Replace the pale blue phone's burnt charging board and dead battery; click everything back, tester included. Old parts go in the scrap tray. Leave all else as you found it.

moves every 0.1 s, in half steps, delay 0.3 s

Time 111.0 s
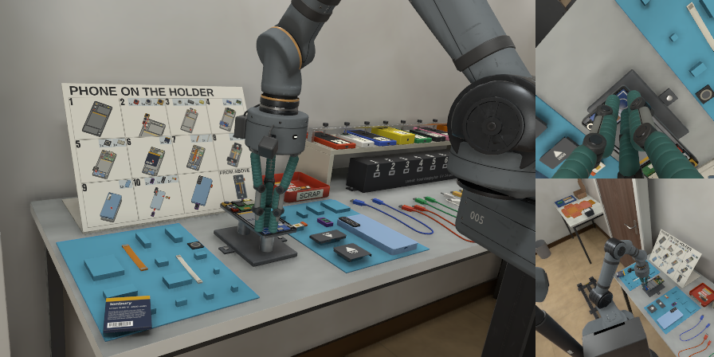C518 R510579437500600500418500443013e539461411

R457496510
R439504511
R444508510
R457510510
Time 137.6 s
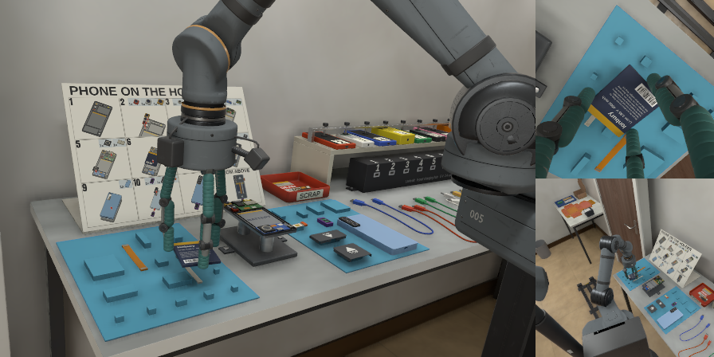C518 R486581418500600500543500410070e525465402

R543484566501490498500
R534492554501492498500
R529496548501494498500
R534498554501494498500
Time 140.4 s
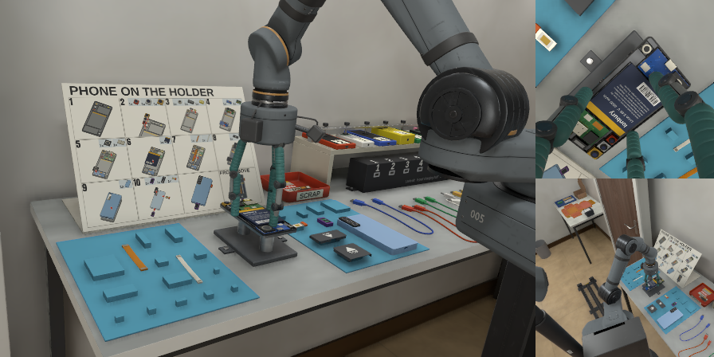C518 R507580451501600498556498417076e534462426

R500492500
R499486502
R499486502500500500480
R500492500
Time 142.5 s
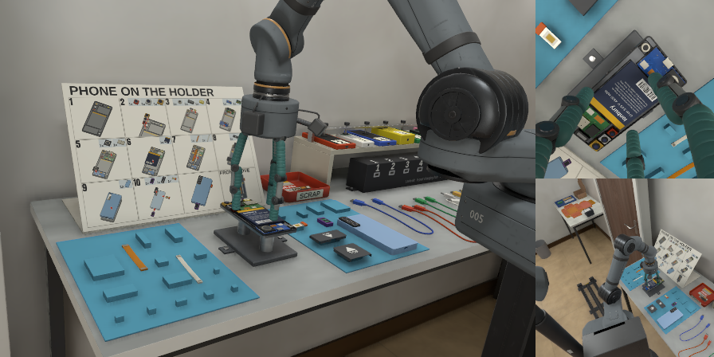C518 R507576451500600500557500418080e536459423

hold
R502512501500500500504
R502524504
R501522506
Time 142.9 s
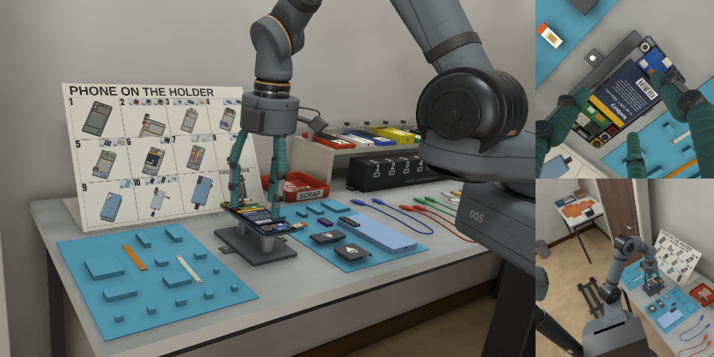C518 R507576451500600500557500418080e536459423

R499514504
R496506505
R495500506
R496496505
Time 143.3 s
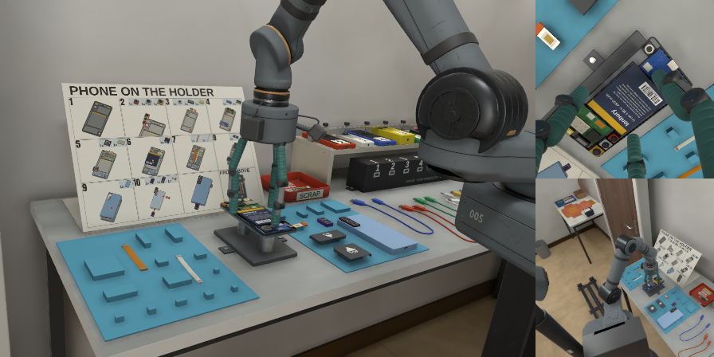C518 R507580452500600500557500418084e535461425

R499490502
R500482500
R500480500
hold
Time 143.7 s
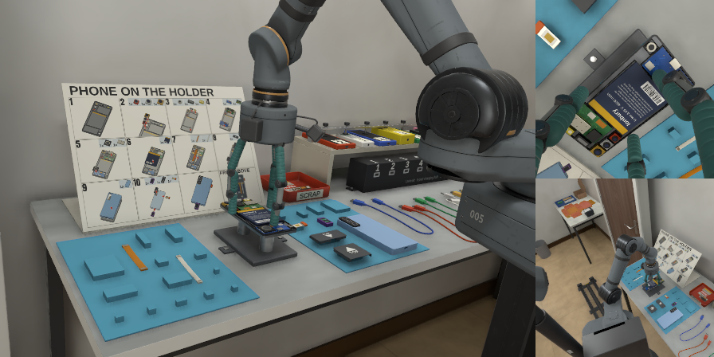C518 R506579452500600500557499418084e535461425

R500498500
hold
hold
R509500485
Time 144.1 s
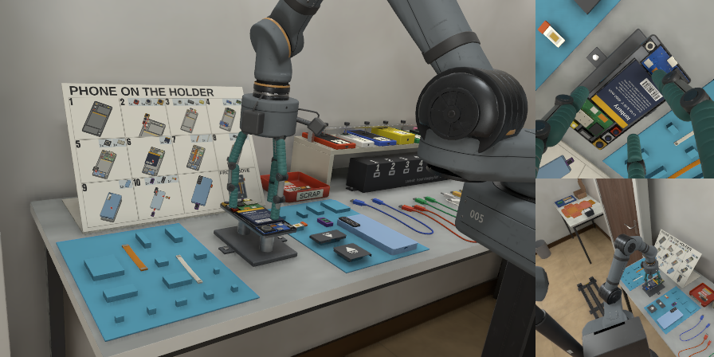C518 R506577452500600500557500418084e536460424

R520502467
R530502455
R535504448
R526510460
R516514477
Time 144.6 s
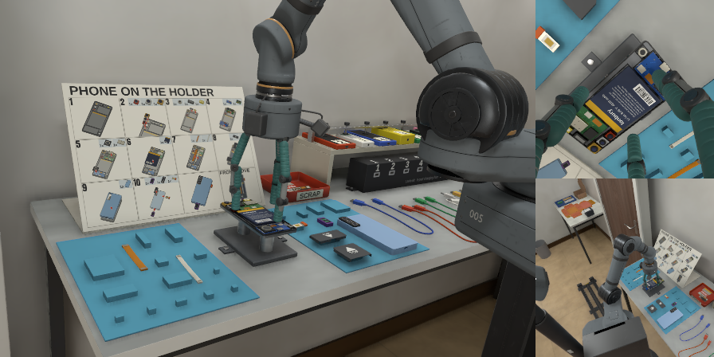C518 R509577448500600500557500418084e538458420

R506512492500500500500
R503510500
R503504502
R503500502
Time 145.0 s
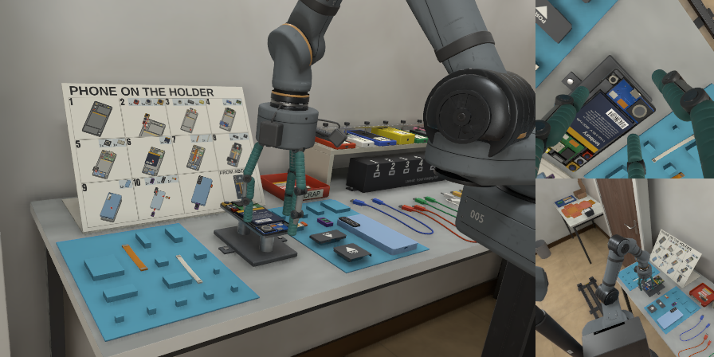C518 R515579441500600500557500418084e540457417

R502500504
hold
R500500503
R500500503
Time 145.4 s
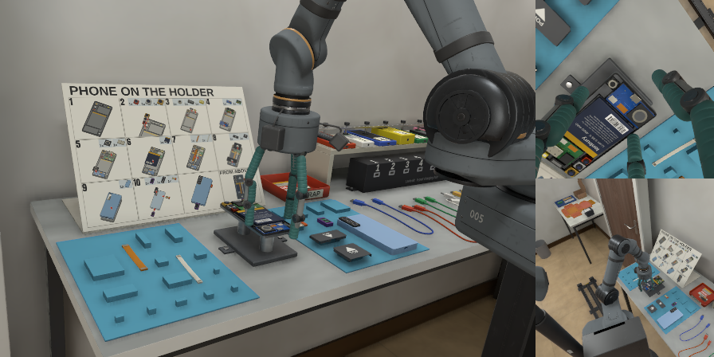C518 R515580441500600500557500418084e540457418

R502500501
hold
R497496498
R491492498
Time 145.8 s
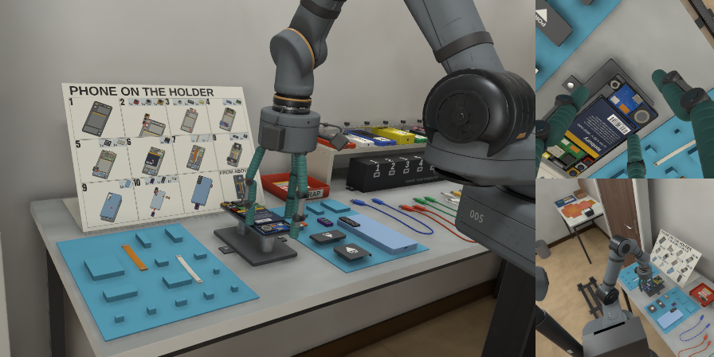C518 R515580441500600500557500418084e540457418

R483484512
R478480529
R477486533
R478494529
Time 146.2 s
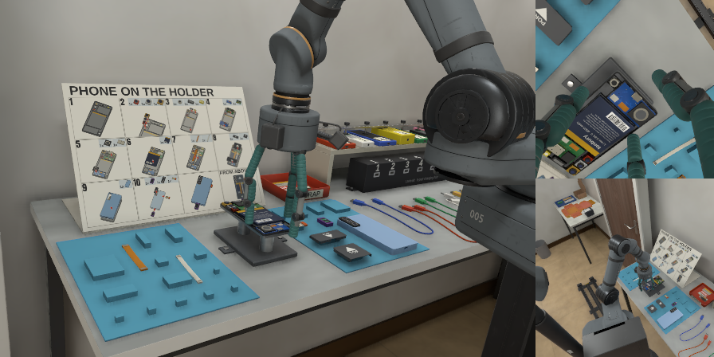C518 R513578442500600500557500418084e540457418

R486498515
R496500505
hold
hold
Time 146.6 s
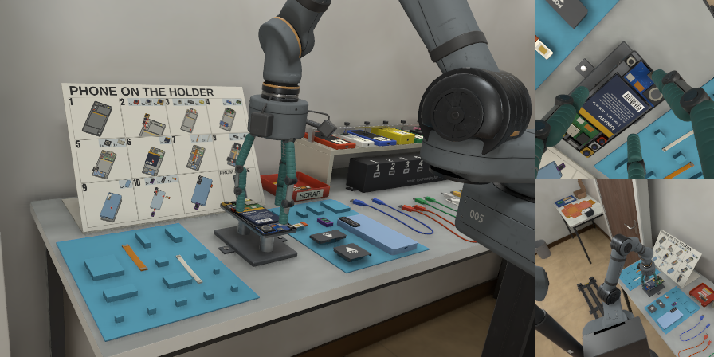C518 R509576448500600500557500418084e538458421

R515502507
R530506513
R544508519e520500510
R549510522
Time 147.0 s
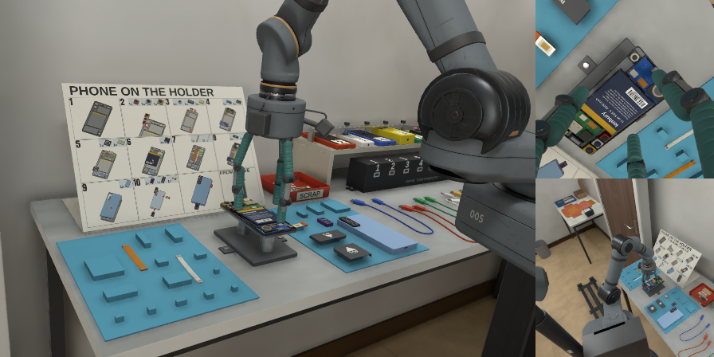C518 R509576448500600500557500418084e538458421

R535514514
R515514509
R502512501
hold
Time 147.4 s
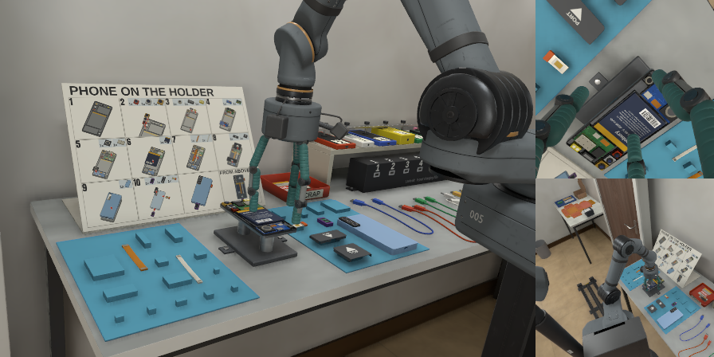C518 R519578452499600500557501418084e542458425

R496504499
R494506498
R494506498
R496506499
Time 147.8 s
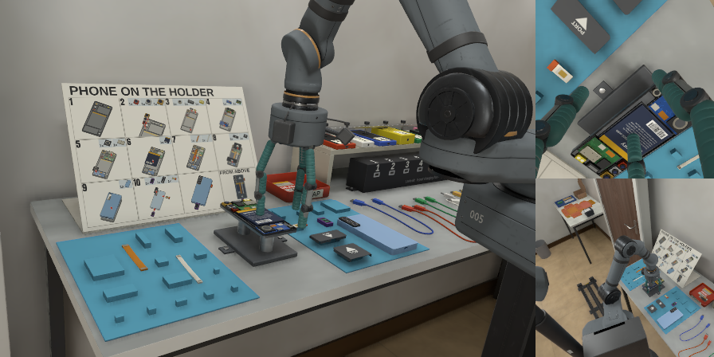C518 R519580453499600500557501418084e542458425

hold
hold
R503498500
R506492499
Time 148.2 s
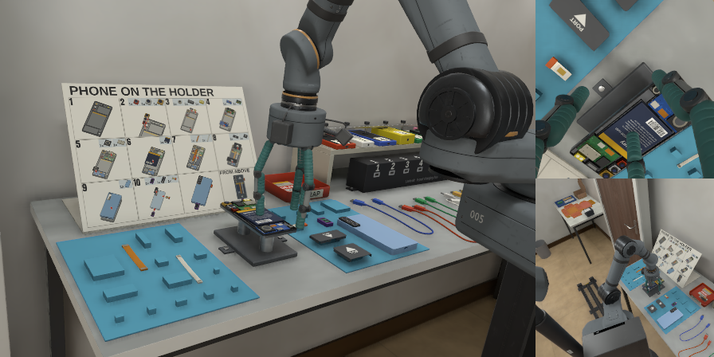C518 R518580453499600500557501418083e541459425

R506484499
R503478500
R501484498
hold
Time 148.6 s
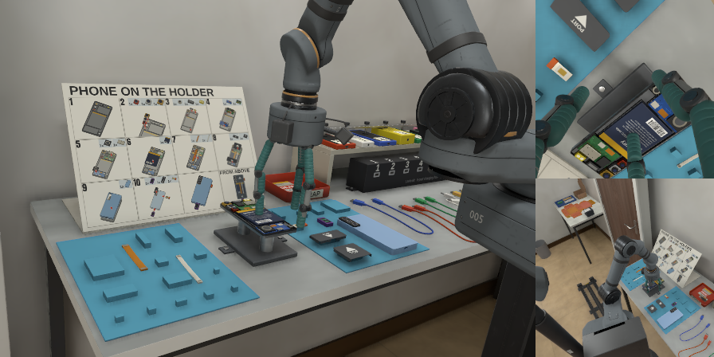C518 R519579453499600500557500418084e542458424

hold
hold
hold
R495502484
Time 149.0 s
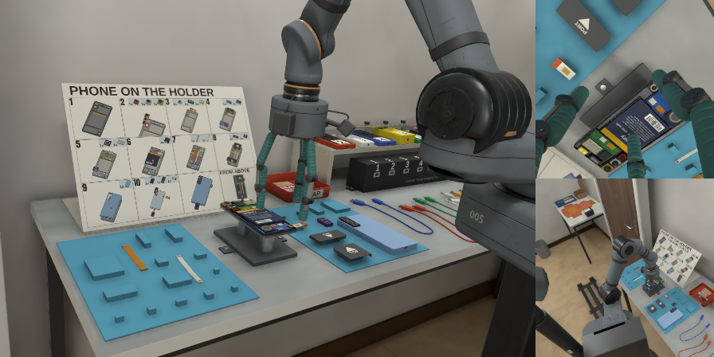C518 R519576453500600500557500418084e543457423

R491504465
R488504447
R486506436
R488508443
R492510458
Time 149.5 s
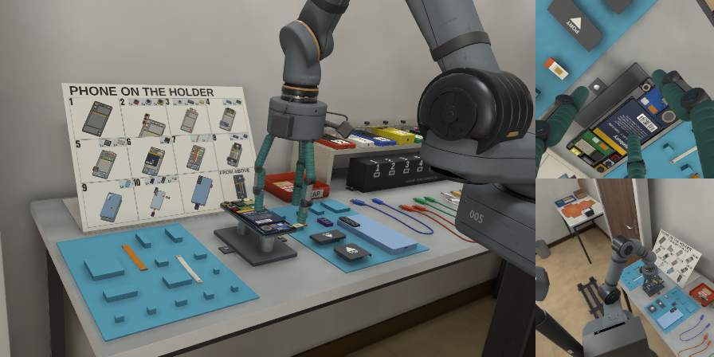C518 R518577448500600500557500418084e542456419

R494512478
R495512494
R494508501
R493502502
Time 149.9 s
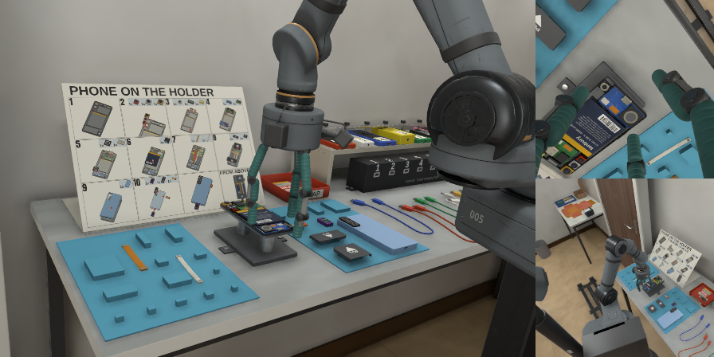C518 R516579436500600501557501418084e541456413

R494500501
R493500502
R493502502
R493504502
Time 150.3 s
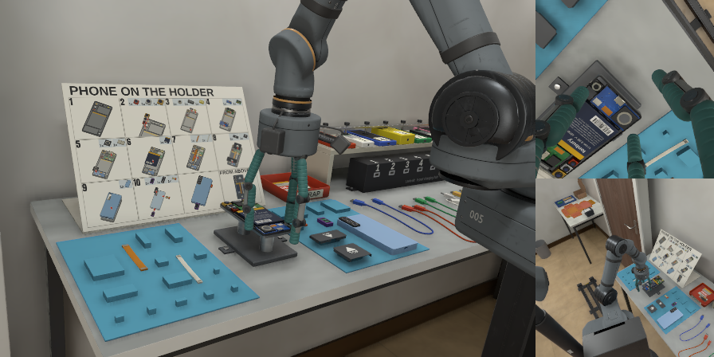C518 R515580436500600500556500417084e540457414

hold
R494502498
R500502497
R504500498
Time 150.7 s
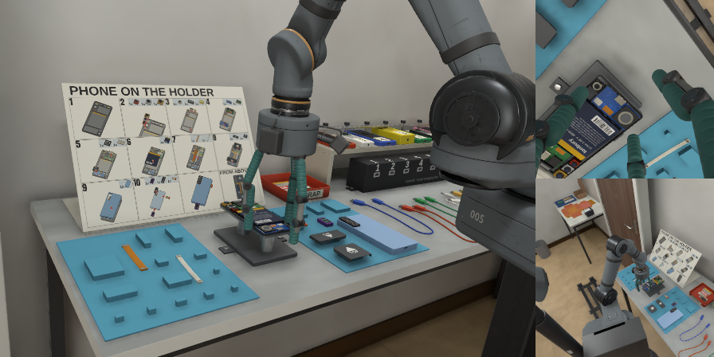C518 R515580437500600500556500417084e539458414

R504488498
R500476507
R488480529
R475490549
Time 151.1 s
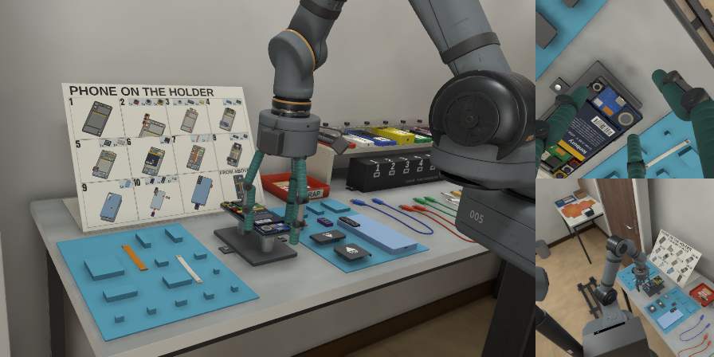C518 R515579436500600500557500418084e540457414

R473496548
R480498535
R491498518
hold
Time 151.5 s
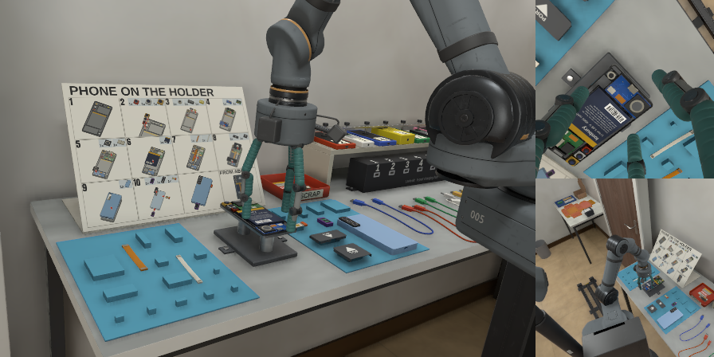C518 R512576443500600500557500418084e539457418

R499500502
hold
hold
hold
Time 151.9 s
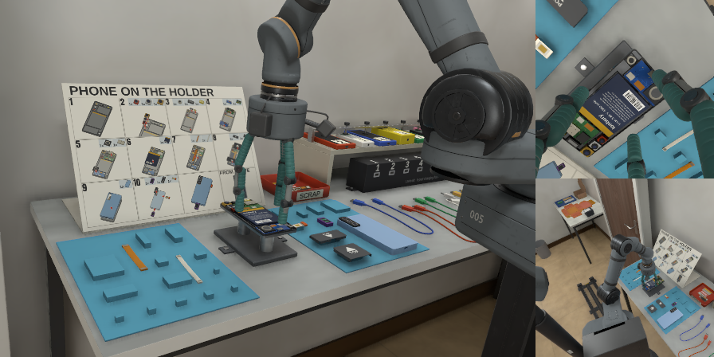C518 R510576447500600500557500418084e538458420

R495504506498500499496
R489508514497500498500
R487510520
R489512517498500499500
R494514508
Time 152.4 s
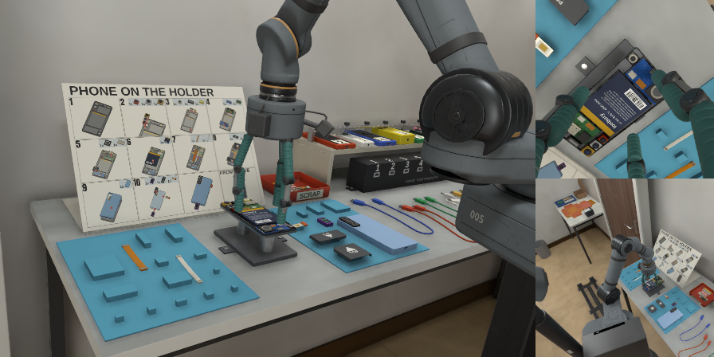C518 R508577448501600499557499418080e537459422

R498512503
R499506502
hold
hold
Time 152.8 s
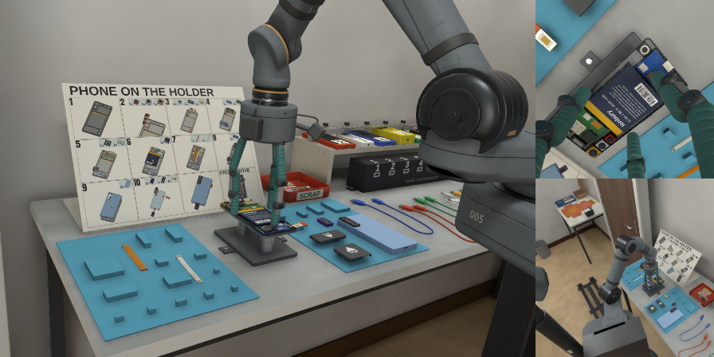C518 R507579451502600498557498418080e534462425

hold
R500504500500500500483
hold
hold
hold
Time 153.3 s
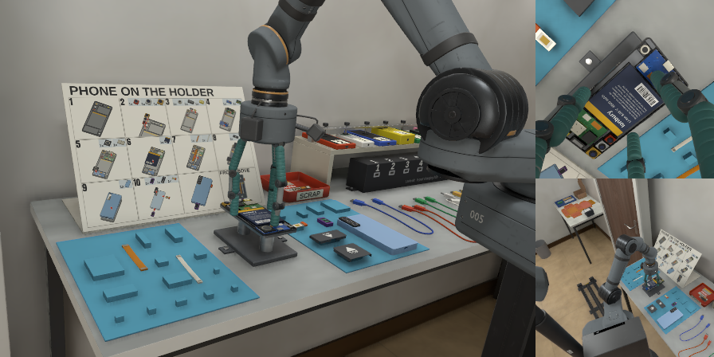C518 R507579451502600497557497418080e534462426

hold
R498504503502500501500
hold
hold
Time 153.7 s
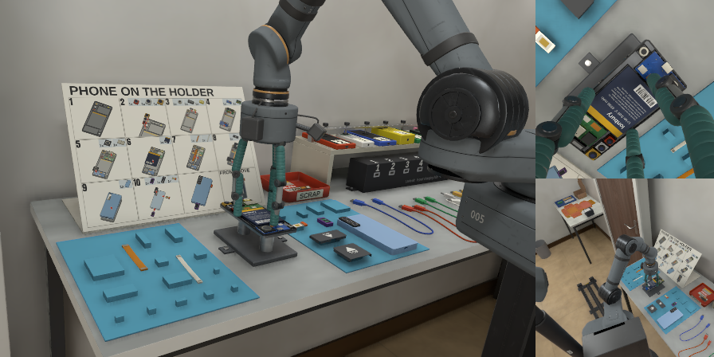C518 R507579450502600497557497418070e534462426

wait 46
R498498503
R498492503502500501500
R495484504503500502500
R496478502505500504500
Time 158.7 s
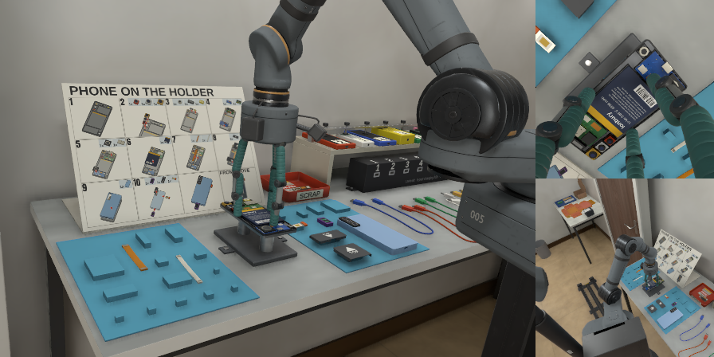C518 R507579450502600498557497418070e535462425

R500486500
hold
hold
hold
